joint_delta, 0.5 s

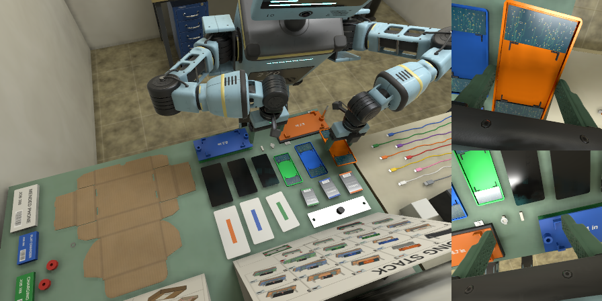R joints 132 38 -85 119 -76 96 -107, 417 -137 138, 0 0 -100, 15 -99 0, 88. L joints 147 34 -118 117 -75 70 78, 445 145 60, 0 0 -100, -7 100 0, 78. Torso joints 365. Base. Camera 901 -342 867, -52 7 -85, 14 99 0

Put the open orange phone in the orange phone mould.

L546492614538582590204494 B500500500
